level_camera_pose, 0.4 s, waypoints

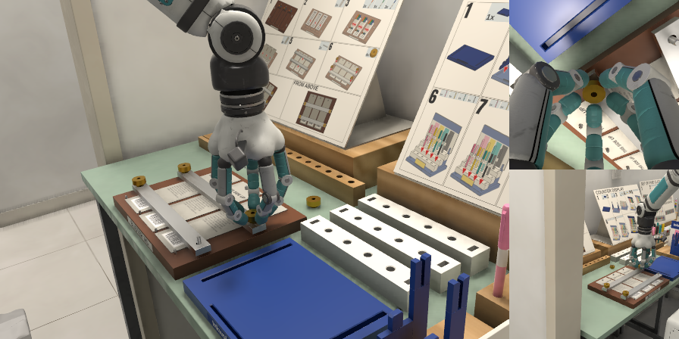R -33 336 647, -1 100 -1, -53 1 85, 28, tips 0 -23 147, 21 -7 147, 13 17 146, -13 18 147, -21 -7 147. Base. Camera 392, -3 39 92, 100 9 0
R492584412499600499447501585028t500500500i500500500m500500500r500500500l500500500 B500500500

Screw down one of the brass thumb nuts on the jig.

R492586412500600499403501524028t500500499i501501500r499500500
